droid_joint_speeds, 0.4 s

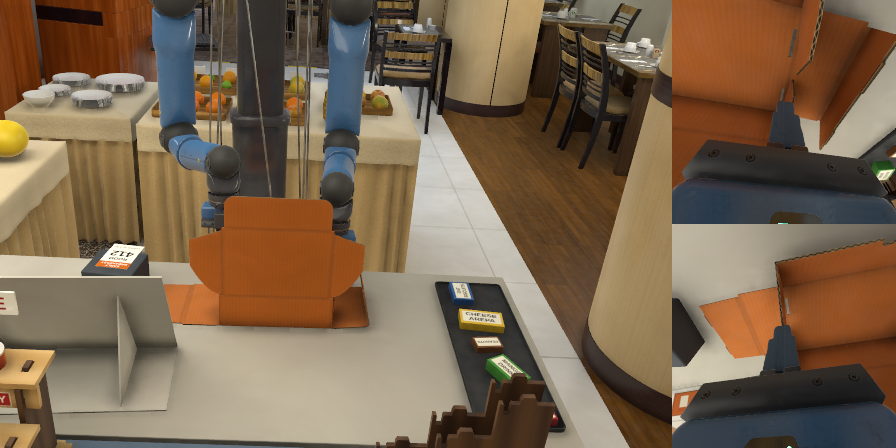R joints -22 -8 112 -3 -98 27, 391 -101 888, 13 -1 -99, 9 100 0, 0. L joints -10 3 96 -1 -90 5, 486 146 863, 16 -2 -99, 9 100 0, 0. Torso joints 765. Base. Camera 1761 -69 1643, -89 15 -44, 14 99 6

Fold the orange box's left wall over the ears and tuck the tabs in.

[0.09, 0.18, -0.28, 0.01, 0.11, -0.08, 1.00, 0.00, 0.00, 0.01, 0.00, 0.00, 0.00, 1.00, -0.001, 0.000, 0.000, 0.000]
